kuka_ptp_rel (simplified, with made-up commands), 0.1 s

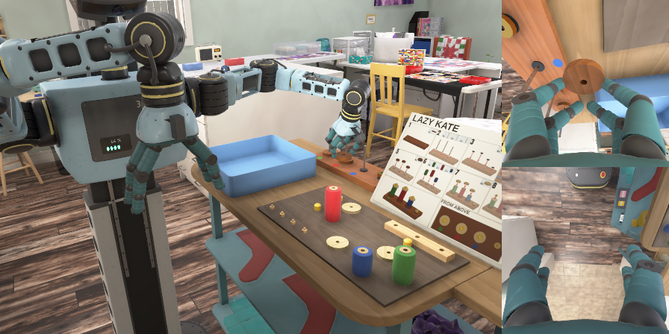R joints 120 13 -101 68 118 -98 -36, 508 -43 1154, 0 0 -100, 0 100 0, 112, tips 19 -66 131, 19 66 131, -19 66 131, -19 -66 131. L joints 86 121 -95 93 78 -98 48, 123 672 947, -36 7 -93, -23 -97 2, 47, tips 18 28 131, 19 -35 131, -19 -10 127, -19 10 127. Torso joints 703. Base. Camera 1049 -229 1408, -80 48 -37, 53 85 -5

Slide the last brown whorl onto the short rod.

L: PTP_REL {A1 -0.72, A2 -1.61, A3 1.77, A4 -4.99, A5 -0.80, A6 0.71, A7 -6.50}
L: GRIP(32.3)
